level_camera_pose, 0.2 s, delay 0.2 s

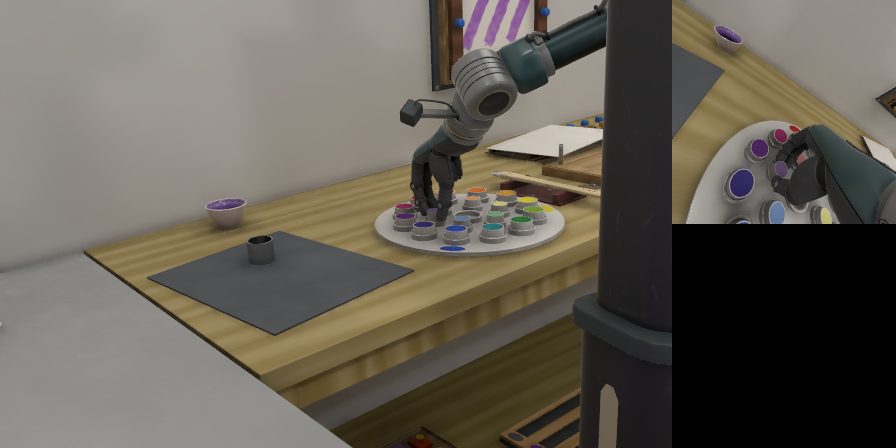R 125 340 1080, -1 100 0, -42 -1 91, 18, tips 15 31 124, 23 64 125, 5 63 125, -10 43 56, -22 42 51. Base. Camera 372, -2 31 95, 100 7 0
R531585520499600500458499591018t500500500i500500500m500500500r500500500l500500500 B500500500

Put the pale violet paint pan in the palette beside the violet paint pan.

R531585520499600500458499591023t500497500i500503500m500503500r500499500
